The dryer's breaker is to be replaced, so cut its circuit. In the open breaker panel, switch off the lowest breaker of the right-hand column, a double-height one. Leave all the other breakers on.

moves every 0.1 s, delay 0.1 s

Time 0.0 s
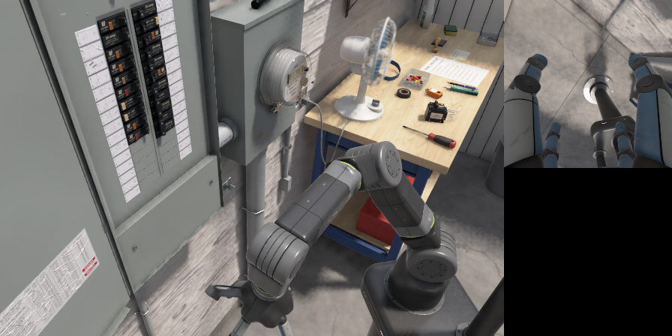C540 R502684349490599507572502570150t500414647i586500647m500586647r414500647e565639414

hold
R498497504501497501500
R495492509503492503500
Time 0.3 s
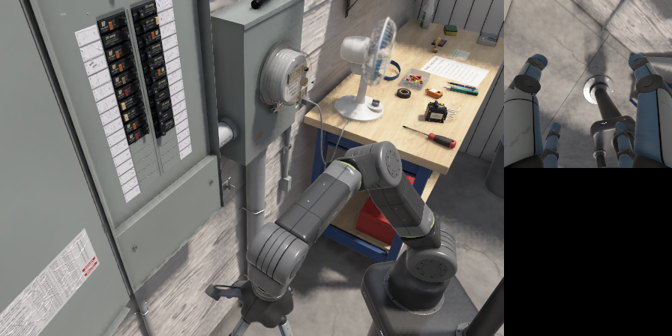C540 R502684349490599507572502570150t500414647i586500647m500586647r414500647e565639414

R490485519507483505500
R486477527511475507500
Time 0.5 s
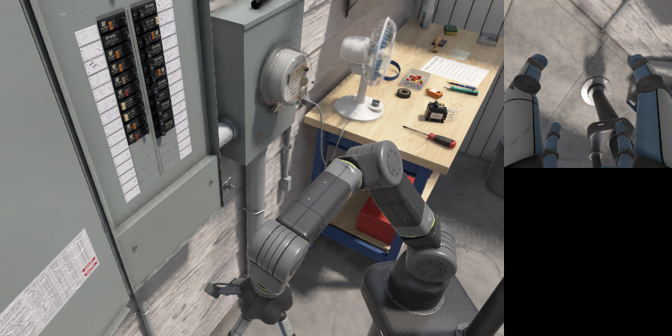C540 R501683351487599509568502574150t500414647i586500647m500586647r414500647e566639415

R482472535516469508500
R480468539518466508500
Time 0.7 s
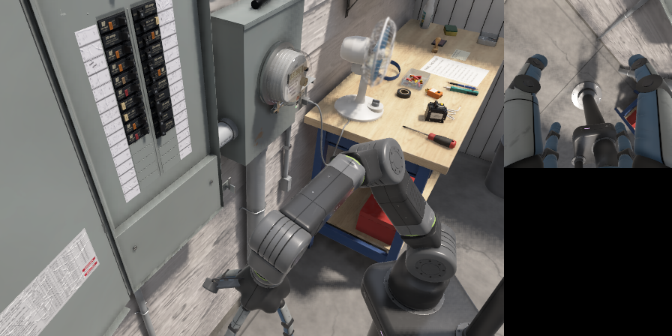C540 R498677358479597515550498586150t500414647i586500647m500586647r414500647e568637417

R478467541521464507500
R478466542522464506500
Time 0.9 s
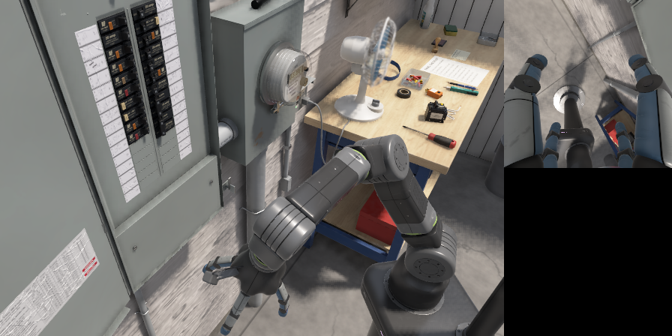C540 R494671365471593521531489594150t500414647i586500647m500586647r414500647e571636418

R478466541525465505500
R478467542526467505500
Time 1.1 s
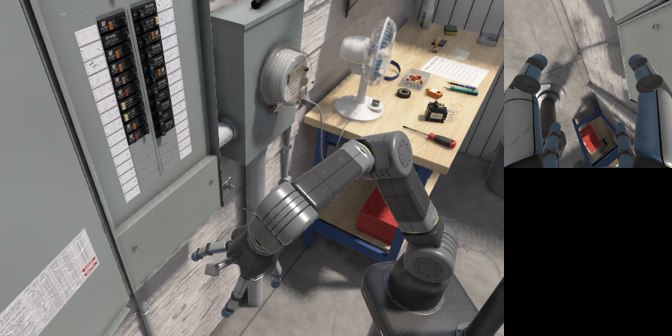C540 R491666371465590525515479597150t500414647i586500647m500586647r414500647e572635419

R478467541528468504500
R478467542529469502500
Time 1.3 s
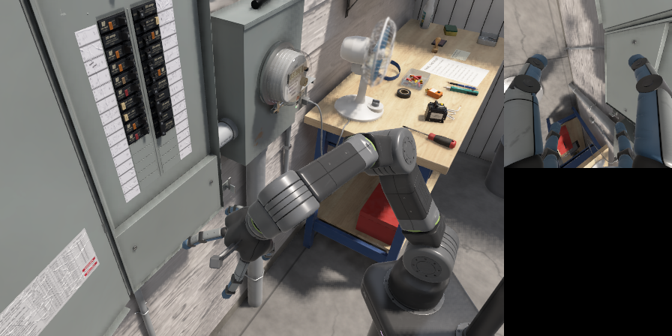C540 R486660379457585531496464593150t500414647i586500647m500586647r414500647e574634421

R478467541530470501500
R478467541531471500500
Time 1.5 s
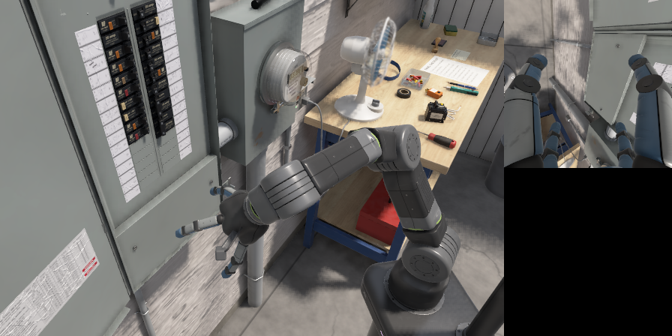C540 R482654386449578537480448583150t500414647i586500647m500586647r414500647e577633423

R479468540531474500500
R480471537530477499500
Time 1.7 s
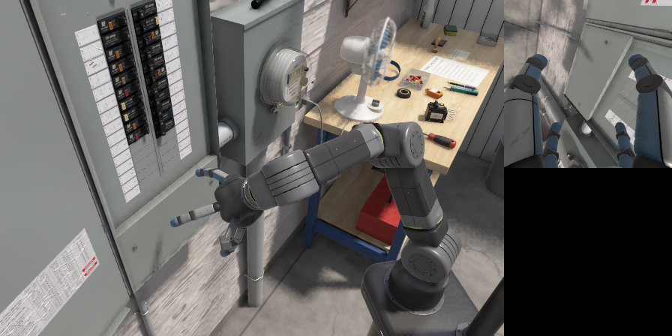C540 R478648394442571541466434567150t500414647i586500647m500586647r414500647e579632425

R484476530525482499500
R488483522519487499500
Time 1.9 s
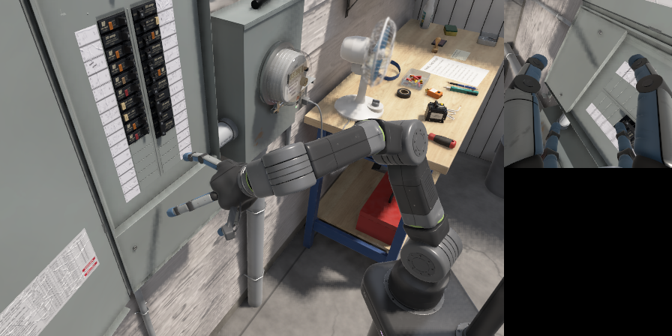C540 R475643401437563545458424549150t500414647i586500647m500586647r414500647e581632427

R493490512512493499500
R497495505
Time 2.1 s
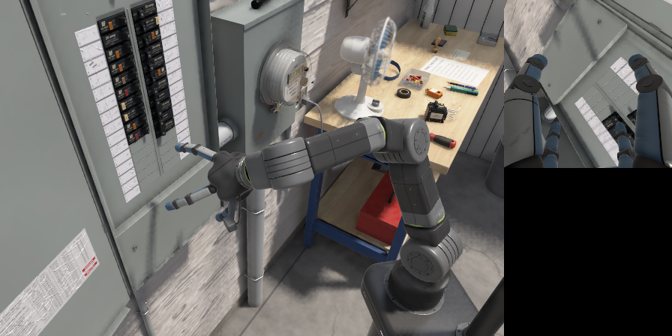C540 R472640404434559547454419537150t500414647i586500647m500586647r414500647e583631428

hold
hold
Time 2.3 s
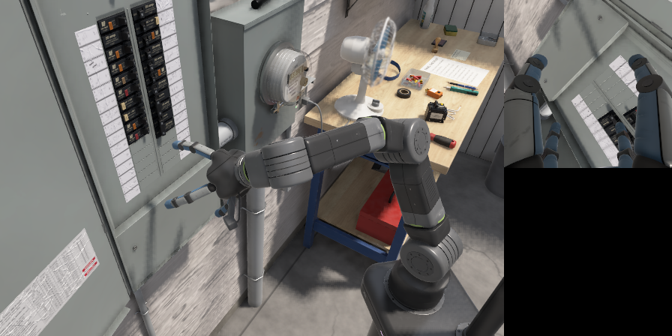C540 R472639405434558548453418533150t500414647i586500647m500586647r414500647e583631428

hold
R491500508500500501500
R481499516
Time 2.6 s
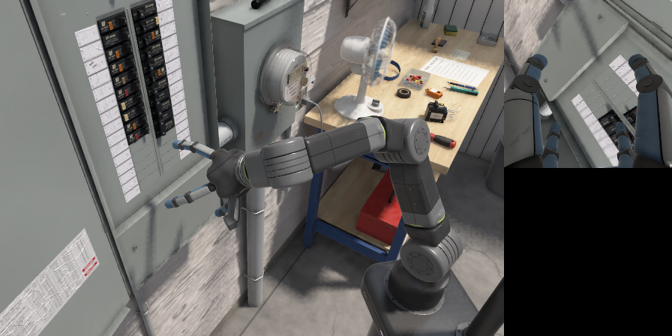C540 R472639405434558548453418533150t500414647i586500647m500586647r414500647e583631428

R473498523
R474498521
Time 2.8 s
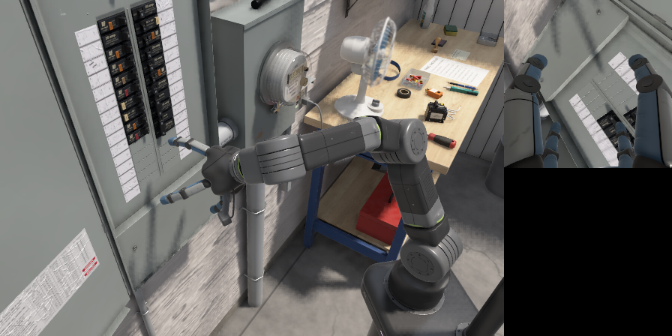C540 R468639409433557548454418533150t500414647i586500647m500586647r414500647e582632428

R478499518
R483499514
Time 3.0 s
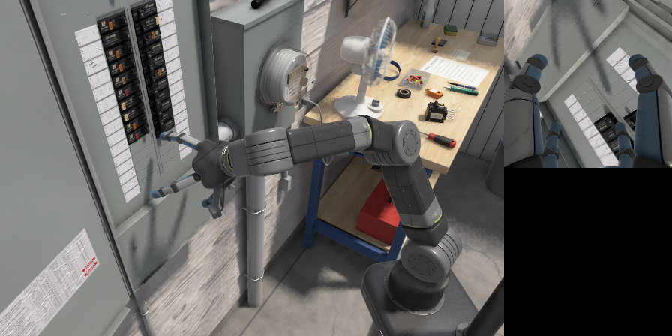C540 R464638412433557548454418534150t500414647i586500647m500586647r414500647e578634429

R490499510
R496499508
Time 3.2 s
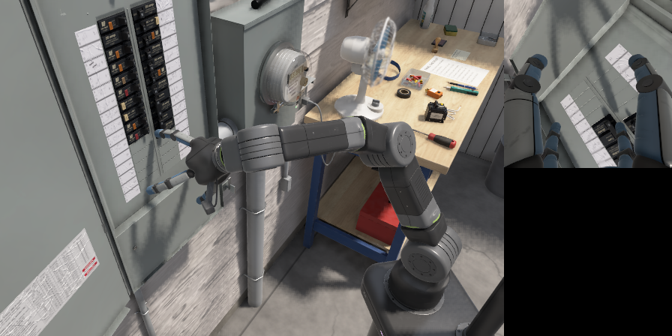C540 R461638415433557548454418534150t500414647i586500647m500586647r414500647e576635429

R501500508
R505500510
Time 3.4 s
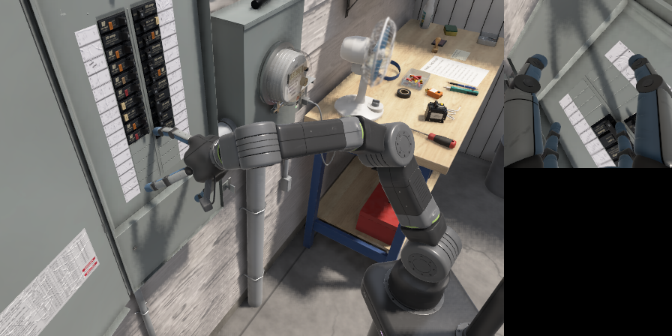C540 R460638416433557548454418534150t500414647i586500647m500586647r414500647e575635429

R507500511
R508500513
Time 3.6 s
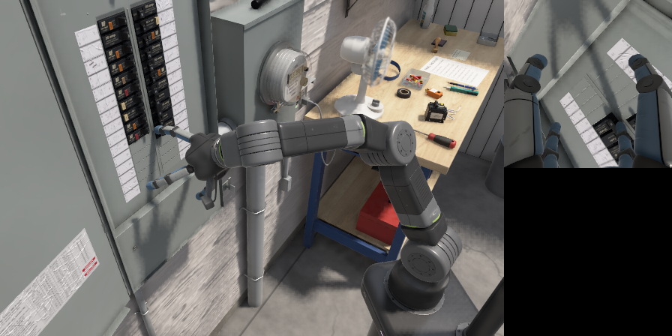C540 R461638418433557548454418533150t500414647i586500647m502586647r414500647e576635430

R508500514e509499511
R508500514m492500500
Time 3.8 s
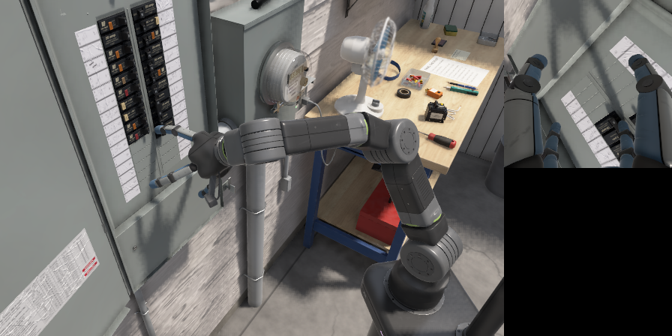C540 R462638419433557547453418532150t500414647i586500647m508586646r414500647e578634431

R507500514m488501500
R507500514m484501500
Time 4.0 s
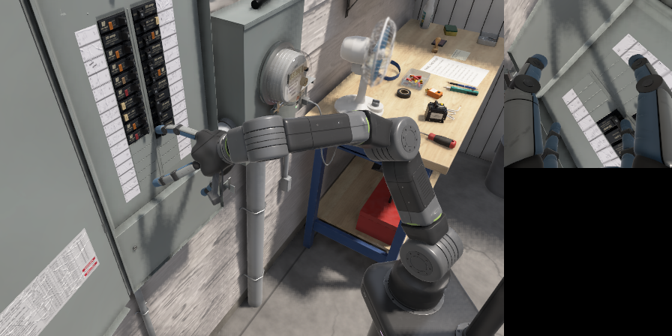C540 R463638421432557547452418531150t500414647i586500647m514586646r414500647e580634434

R506500513m481501501
R505500513m478501501
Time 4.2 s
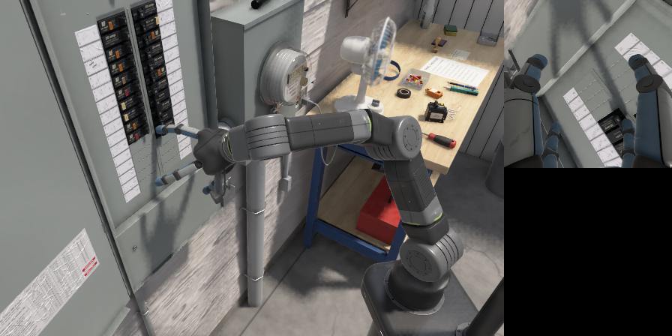C540 R464638421432557547452418530150t500414647i586500647m515586645r414500647e581634434

Rm478501500
Rm480501499
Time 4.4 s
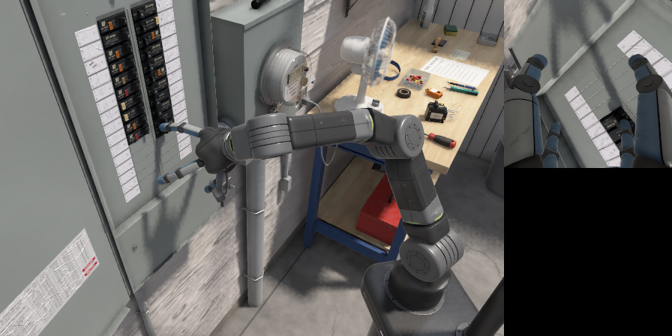C540 R465638422432557547452418530150t500414647i586500647m510585647r414500647e582634435

Rm478502499
R502500508m477502499
Rm476502499
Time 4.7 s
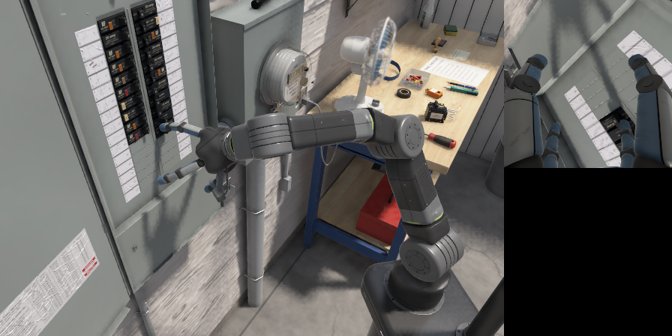C540 R465638422432557547452418529150t500414647i586500647m509585646r414500647e582634435

R502500507m475502498
R501500500m474502498
R501500493m474502498
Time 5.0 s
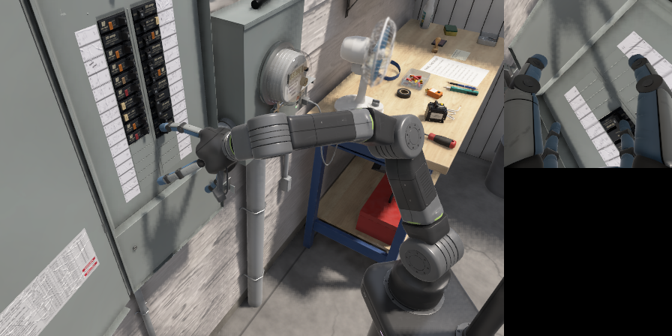C540 R465638422432557547451418529150t500414647i586500647m509586646r414500647e582634435

R507499485m474501498
R516498479m477500498
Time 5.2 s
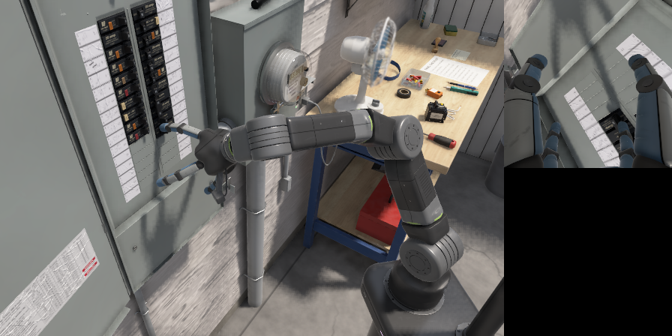C540 R464638421433557547451418529150t500414647i586500647m503587646r414500647e581634434

R527497473
R532498467m500499500
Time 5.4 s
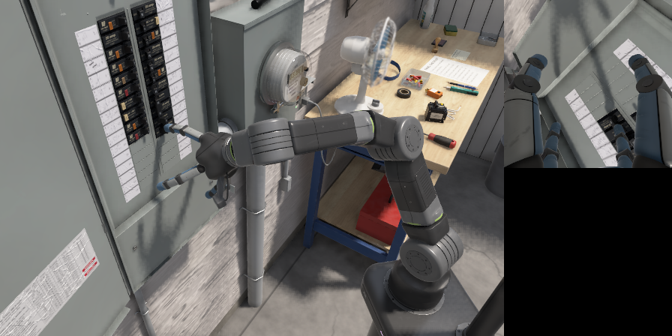C540 R468638416433557548452418532150t500414647i586500647m484587645r414500647e583632432

R534497467m512499502
R530498472m514499502
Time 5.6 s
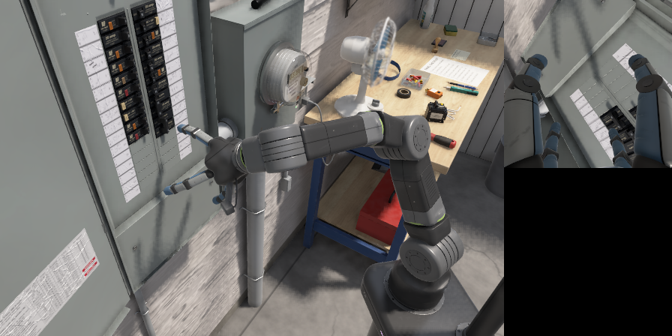C540 R472637412433557548453418533150t500414647i586500647m482587645r414500647e585631431

R522499480
R514500487m507500501
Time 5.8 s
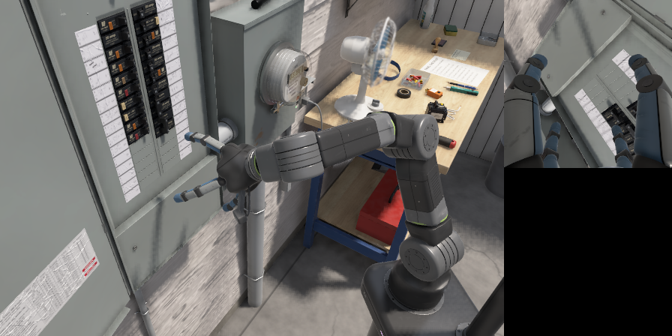C540 R478637406433557548454418533150t500414647i586500647m493586646r414500647e589630429

R507500494m505500500
hold
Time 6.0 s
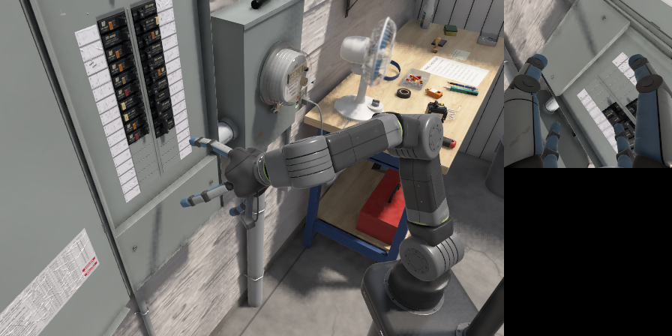C540 R481637404433557548454418533150t500414647i586500647m497586646r414500647e590629429

hold
hold
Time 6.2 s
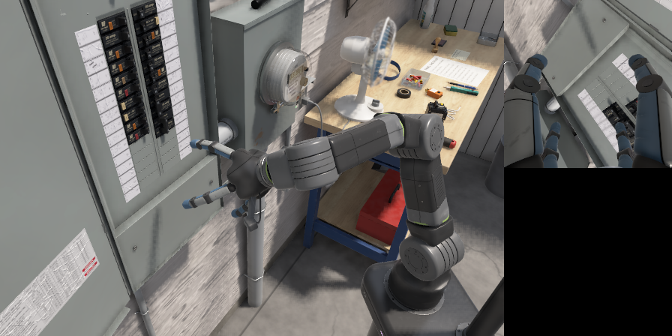C540 R481637403433557548454418533150t500414647i586500647m500586647r414500647e590629429

hold
hold
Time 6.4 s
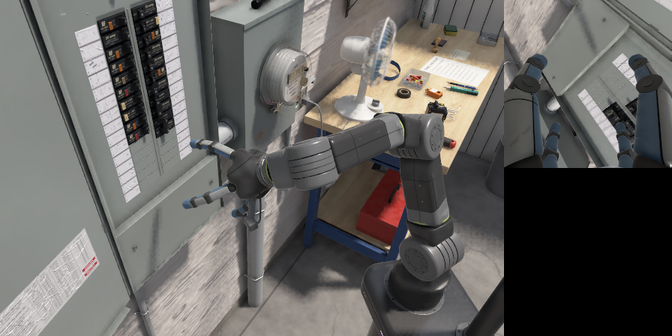C540 R481637403433557548454418533150t500414647i586500647m500586646r414500647e590629429

hold
hold
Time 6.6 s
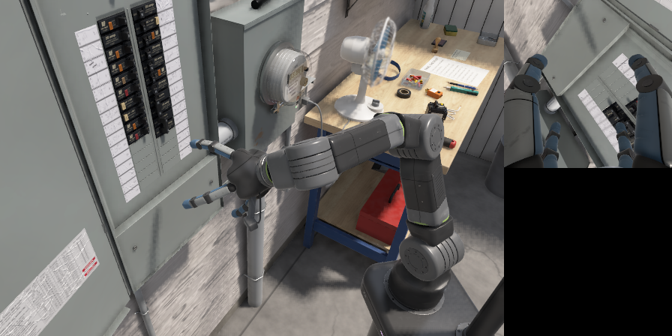C540 R481637403433557548454418533150t500414647i586500647m500586646r414500647e590629429

hold
hold
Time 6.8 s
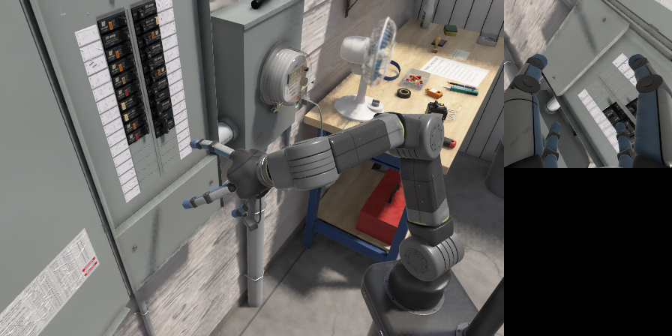C540 R481637403433557548454418533150t500414647i586500647m500586646r414500647e590629429

hold
hold
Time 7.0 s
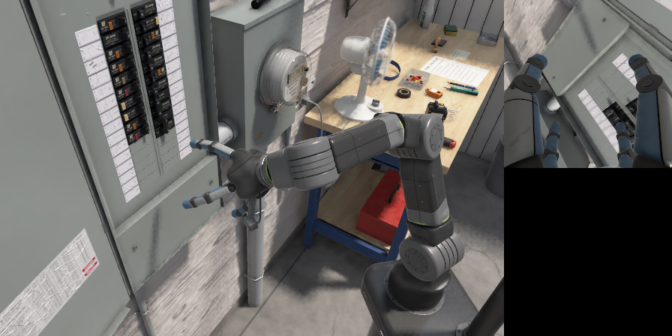C540 R481637403433557548454418533150t500414647i586500647m500586646r414500647e590629429

done
